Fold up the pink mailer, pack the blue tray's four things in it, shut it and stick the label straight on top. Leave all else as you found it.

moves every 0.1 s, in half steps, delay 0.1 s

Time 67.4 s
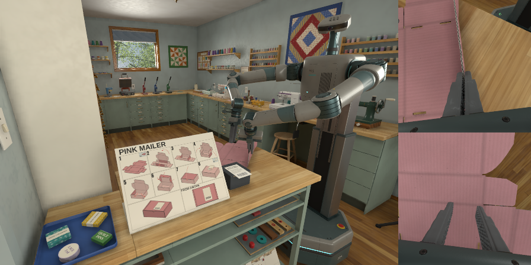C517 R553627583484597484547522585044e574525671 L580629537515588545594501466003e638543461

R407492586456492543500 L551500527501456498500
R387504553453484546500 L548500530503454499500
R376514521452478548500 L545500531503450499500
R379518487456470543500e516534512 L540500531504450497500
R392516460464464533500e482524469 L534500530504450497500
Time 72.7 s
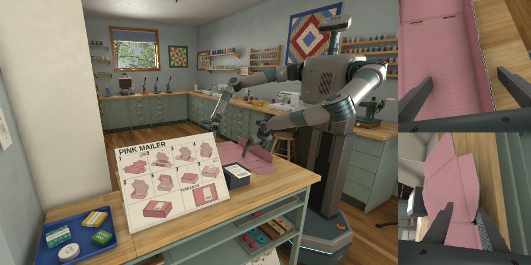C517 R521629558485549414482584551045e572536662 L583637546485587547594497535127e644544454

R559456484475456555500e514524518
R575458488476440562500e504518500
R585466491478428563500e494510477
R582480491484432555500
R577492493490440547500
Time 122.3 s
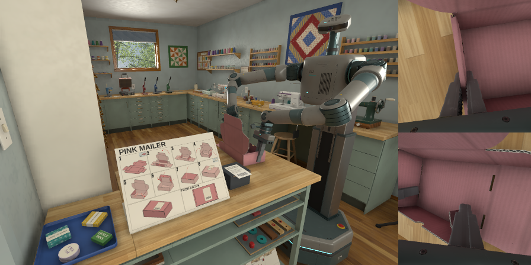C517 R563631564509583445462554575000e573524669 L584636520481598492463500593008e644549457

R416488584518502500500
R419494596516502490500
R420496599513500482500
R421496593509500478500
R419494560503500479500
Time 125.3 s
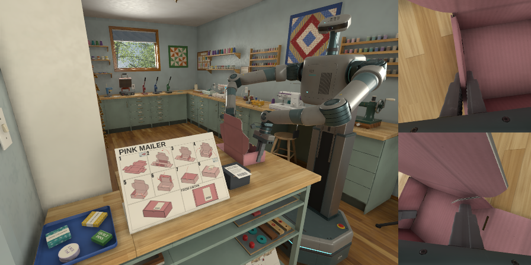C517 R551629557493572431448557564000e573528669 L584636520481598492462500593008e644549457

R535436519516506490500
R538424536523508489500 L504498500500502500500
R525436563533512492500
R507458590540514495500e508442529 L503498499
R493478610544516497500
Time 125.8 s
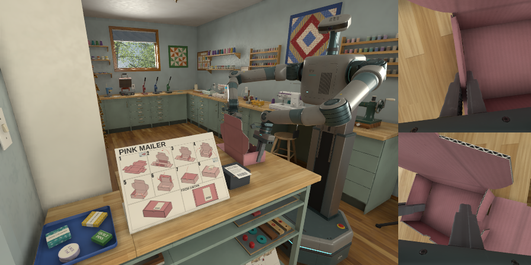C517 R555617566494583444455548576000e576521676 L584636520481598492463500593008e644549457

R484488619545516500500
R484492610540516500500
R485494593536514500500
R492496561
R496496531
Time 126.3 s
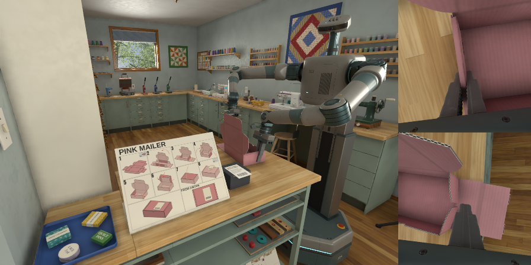C517 R552616586490594468464526589000e578514681 L584636520481598492463500593008e643549457

hold
hold
R502498501502500501500
hold
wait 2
R497504514498500499500
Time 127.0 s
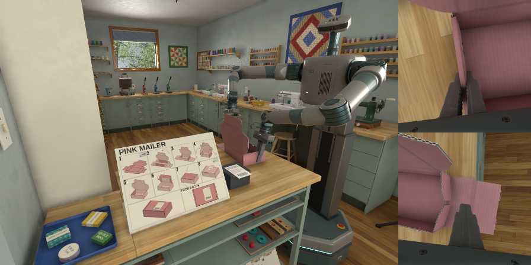C517 R551615588489595470464524590000e578514682 L584636520481598492463500593008e643549457

R491514531496500498500e514502522
R481526557493500496500e525506539
R475536579488500496500e535510551 L502498501502498501500
R468546591487500496500 L503498499507500504500
R468552591487500496500 L503496499513500504500
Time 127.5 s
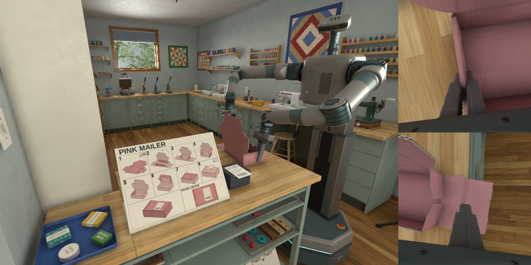C517 R548620597491594466465529589000e584516689 L584636520480598492463500593008e644550457

R475564568 L504496497519500507500
R486572542 L504496497522500509500
R497568514 L503498495519500507500
R504554497
R509532482 L503498499505500503500
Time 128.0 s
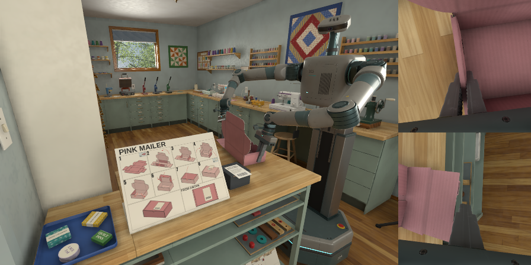C517 R544633607493592462465534587000e585521691 L584636520476597504463487592008e650551450

R513510473
R513482473497500501500
R511454477496500500500e499480502
R511430472494500499500
R518418464495500497500
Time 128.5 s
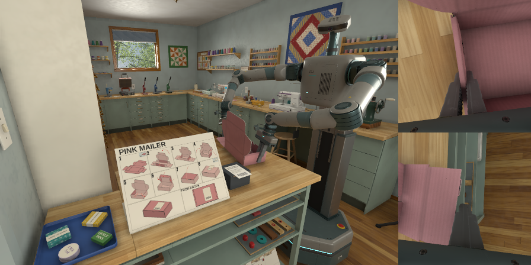C517 R545633603493591460465535587000e585520690 L584636520476597505463486592008e651552450

R525418445495500497500
R531426424495500497500
R534450412495500497500
R538474409495500497500 L500496504
R530490430
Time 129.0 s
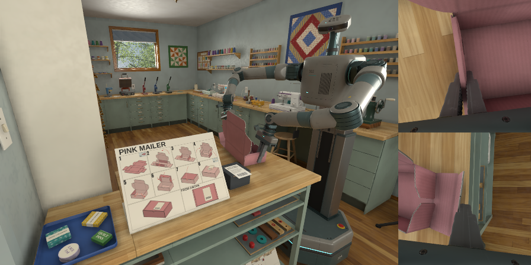C517 R550619591494590457466539586000e583517688 L584636519476597504463487592008e650551450

R519496462
R496496518e506496510
R478496567e526490537
R467514595
R467542593498500499500
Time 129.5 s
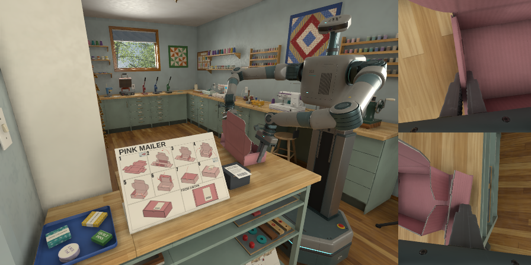C517 R550618591495590456467540585000e584516690 L584636520476597504463487592008e650551450

R482574556496500498500
R496594512492500498500
R511588474490500497500
R521568452490500497500
R526538442488500496500
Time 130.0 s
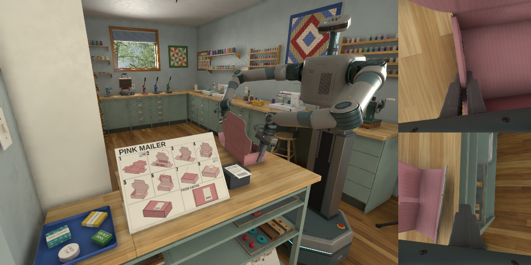C517 R547633598497588452467545583000e584524689 L584636520476597505463486592008e651551450

R527516440488500496500
R525502445487500496500
R519494453485500495500
R515486470485500495500 L502498501496500500500
R510474480488500496500e504506504 L502498501490500497500
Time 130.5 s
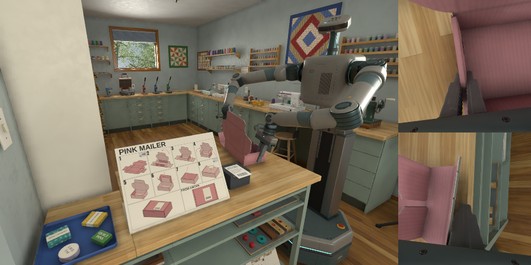C517 R552637587500583444469553579000e582529685 L584636520476597505463486592008e650551450

R508464484496500498500e495480497 L502498501487500496500
R509456478505500503500e483462485 L502498501483500494500
R512452470511500505500 L503502499481500493500
R517454461511500505500 L503502499481500493500
R520460454507500504500 L504504502483500494500
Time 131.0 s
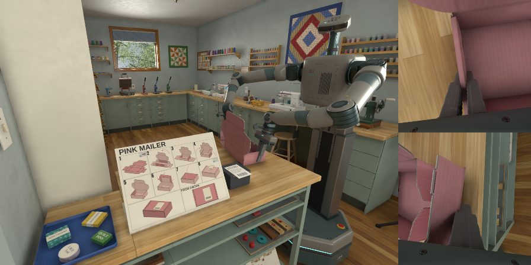C517 R553630584499583445469552579000e580523684 L584636520477597500463492593009e647550453

R521466452505500503500 L504502502486500493500
R519478462506500501500
R516480468510500503500
R512476479522500509500
R507468490536500513500e467464444
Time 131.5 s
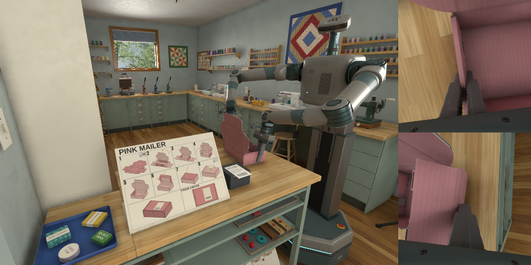C517 R556626576498586450468547582000e577520678 L584636520480598495463497593008e645550456

R502464501547500519500e461452430 L503500499
R497464505550500520500
R497472505539500517500
hold
hold
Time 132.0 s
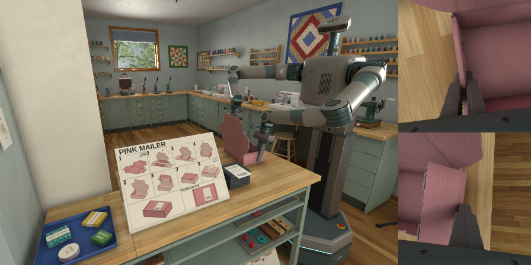C517 R556620576487596476464518591000e571512666 L584636520481598493463499593008e644550457

hold
hold
hold
R504496497500500500540
R503496499500500500540
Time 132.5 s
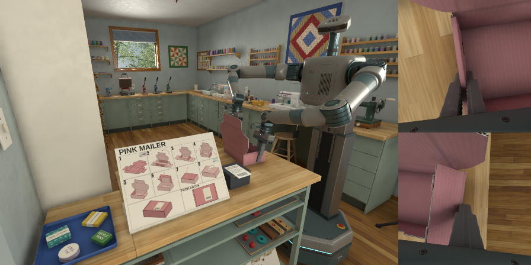C517 R556619576486597478464516592000e570512665 L584636520481598493463499593008e644550457

R503496499500500500540
R503498499500500500522
hold
hold
R504504496493500496500
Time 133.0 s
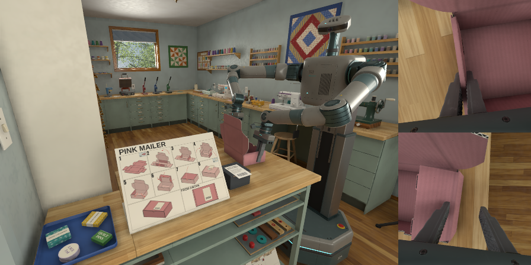C517 R556619576486597478464516592058e570512665 L584636520481598492463500593008e644550457

R508512488479500492500
R512516479466500488500
R517512466459500484500
R519508456468500489500
R520508450488500496500e487514471
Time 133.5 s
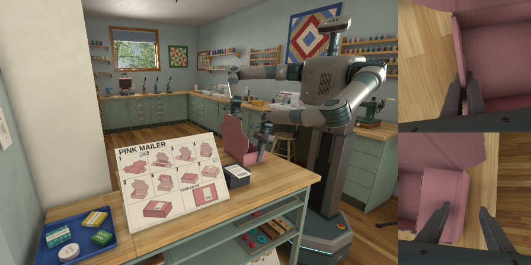C517 R557622573493592462465534588058e573517672 L584636520481598492463500593008e644550457

R518516455513500506500
R513526469535500515500
R506532487547500519500
R500536504548500519500
R494534517541500516500
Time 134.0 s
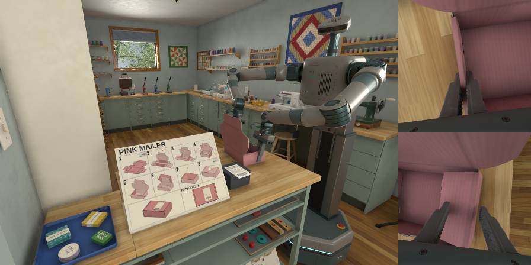C517 R560626567488596474464520591058e567518655 L584636520481598492463500593008e643550457

R491534522531500513500e483502427
R493530523522500511500e490508448
R495528515
R500522509
hold
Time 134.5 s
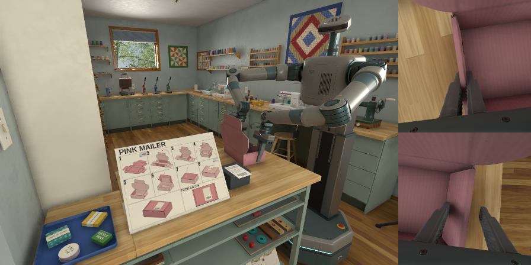C517 R558633570481598491463501593059e565519646 L584636520481598492463500593008e643550457

hold
hold
hold
R502498501502500501460
R502498501502500501460
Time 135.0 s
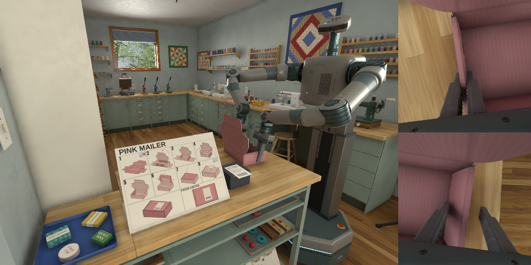C517 R558634570480598492463500593056e565520646 L584636520481598492463500593008e643550457

R500498500502500501460
R499500506502502501490
R501500503502500501492
R502498501502500501494
R499496502502500501487
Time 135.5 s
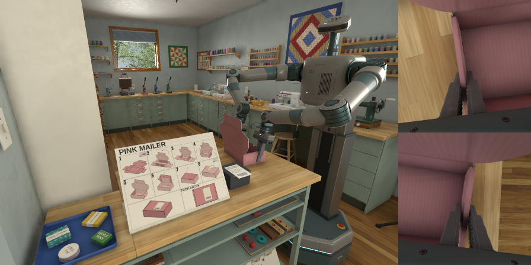C517 R558634570481598492463500593009e565520646 L584636520481598492463500593008e643550457

R502494501
hold
R503492499
hold
R503496499
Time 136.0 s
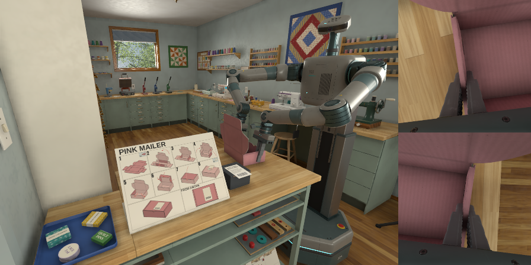C517 R558633571480598493463499593009e565519645 L584636520481598493463500593008e644550457

R503500499
hold
hold
hold
hold
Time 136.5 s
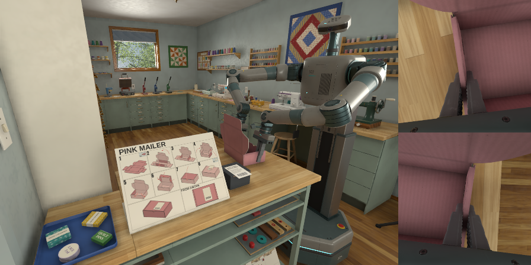C517 R558633570480598493463500593009e565520645 L584636520481598493463500593008e644550457

R503498499500500500507
R503500499
R502504501
R502510501
R502514501
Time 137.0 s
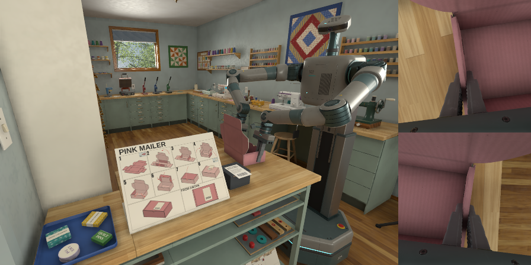C517 R558634570480598492463500593009e565520646 L584636520481598492463500593008e643550457

R502520501
R502524501501500498507
R502524501
R502516501
R502506501500500500507
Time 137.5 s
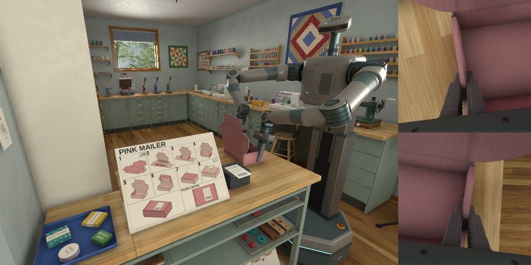C517 R558636570481598492463500593010e565522645 L584636520480598492463500593008e643550457

hold
R502502501
hold
R502502501502500501500
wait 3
R502502501500500500490
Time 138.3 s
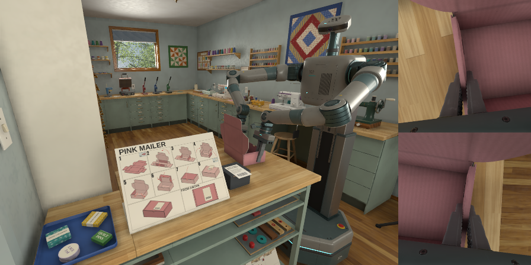C517 R558636570481598492463500593009e565522645 L584636520480598492463500593008e643550457

R502500501 L502494501503498499500
R496486500502498501500 L503482504503496499500
R488472501502492501500 L501466507503492499500
R473462500501484503500 L501460516504482500500
R460464500499476502500e503486517 L501462525504474500500
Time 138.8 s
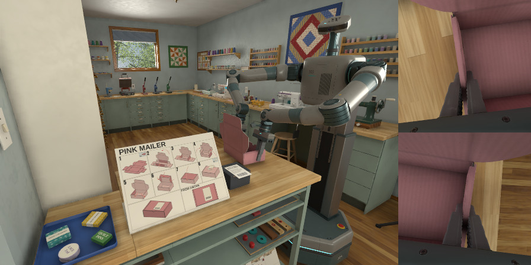C517 R556633570482598492460500591009e565519646 L584633521481598491459501591008e642549458

R449472499499470502500e504492520 L500472531504470500500
R444480497499468502500 L498478535504468500500
R443484494499468502500 L496482536504466502500
R445488493501468503500 L498486537504466502500
R453488492500472504500 L497488534504470502500
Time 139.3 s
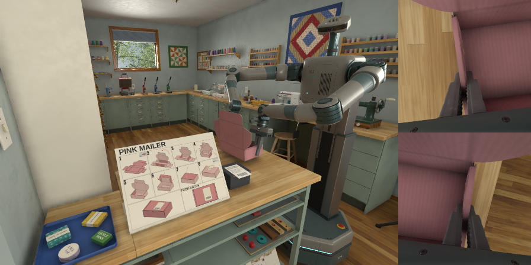C517 R545629570484598488440501580009e566517649 L583629528484598487440501580008e638550465

R461490494500476504500 L497488530504476502500
R475492497 L499490520502484501500
R487496498499492502500
hold
hold
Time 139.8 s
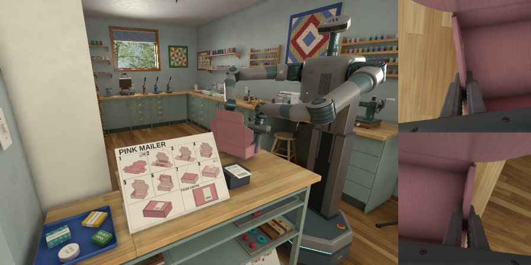C517 R540627569486598486432500573009e565516649 L582627532486598485432501573008e636551469

R501498498
hold
B500502499
B498506496
L503498499504500502500 B496513491
B494521486
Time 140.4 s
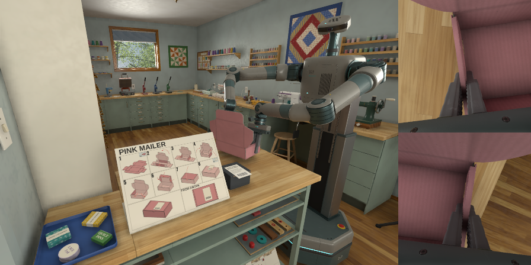C517 R541628569486598486432501574009e568516649 L583628532486598485432501573008e636551468

B492528481
B490534477
B489540473
B488546470
B487551466
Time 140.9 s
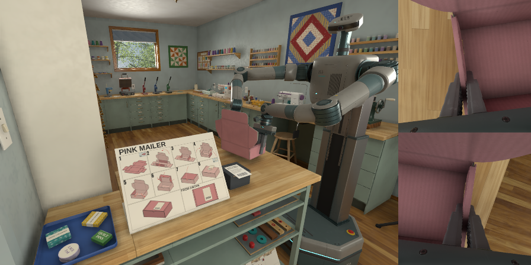C517 R553627569484598488439500579009e588516646 L592628528484598487439501579008e639551459

L503496499 B485555463
B484559460
B484563458
B484566455
B483567454
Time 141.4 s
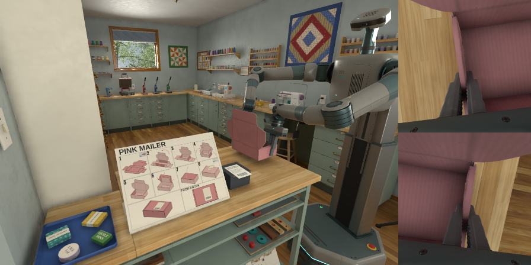C517 R574627567483598490451500587009e621516637 L606627521482598489451501587008e643551446

B482568454
B482569454
B483569453
B483568454
B483567455
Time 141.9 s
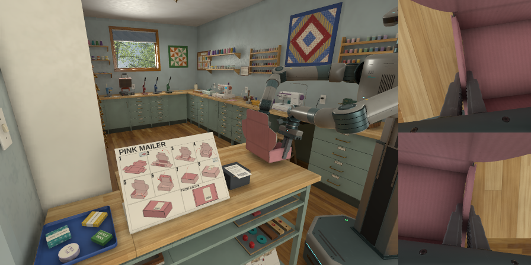C517 R597627562481598493468500595009e657516622 L621627510481598493467501595008e644551430

B483564457
B484561459
B485557462
B486552465
B487547468
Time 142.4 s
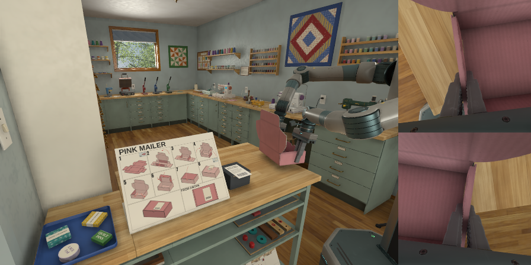C517 R617627552480598496483500599009e685516604 L632627498480598496483501598008e642551415

B489542471
B491536475
B492530480
B493523485
B495516489
